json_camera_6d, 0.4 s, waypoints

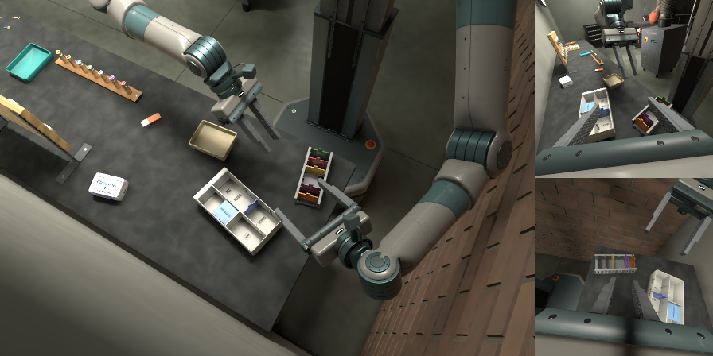R 7 -92 934, 54 65 52, -52 75 -40, 37. L 78 49 845, -47 -47 75, 81 -57 15, 110. Camera 1824, -7 -38 -92
{"right": {"position": [0.007, -0.092, 0.934], "rotation": [0.661, 0.052, -0.749, -0.518, 0.754, -0.404], "gripper": 0.037}, "left": {"position": [0.078, 0.049, 0.845], "rotation": [-0.357, -0.677, -0.644, 0.810, -0.568, 0.148], "gripper": 0.110}}

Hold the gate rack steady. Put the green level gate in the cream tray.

{"right": {"position": [0.054, -0.097, 0.953], "rotation": [0.721, 0.039, -0.692, -0.422, 0.817, -0.393], "gripper": 0.027}, "left": {"position": [0.083, 0.049, 0.879], "rotation": [-0.205, -0.794, -0.572, 0.959, -0.281, 0.047], "gripper": 0.110}}
